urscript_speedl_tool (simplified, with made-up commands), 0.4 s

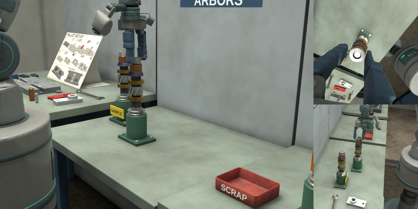R -87 175 1256, 0 100 0, -61 1 -79, 47. Base. Camera 473, 0 26 97, 100 0 0

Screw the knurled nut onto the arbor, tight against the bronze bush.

speedl(in_tool([0.035, -0.013, 0.000, 0.00, -0.01, -1.76]), a=5)
rq_move(121)
set_base([0.000, 0.000, 0.000])
